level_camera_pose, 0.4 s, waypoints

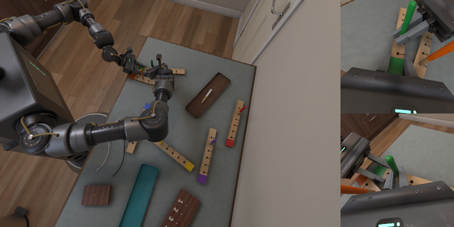R -79 826 607, -39 58 72, 88 0 48, 11. L -127 851 602, 82 57 -2, -2 0 -100, 34. Base. Camera 869, 3 93 35, 100 -4 0
R480707402461558572588500548011 L468713401582557498498500400034 B500500500

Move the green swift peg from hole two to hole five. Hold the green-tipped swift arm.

R480703402461557572588500548000 L468715400580560498498500400000
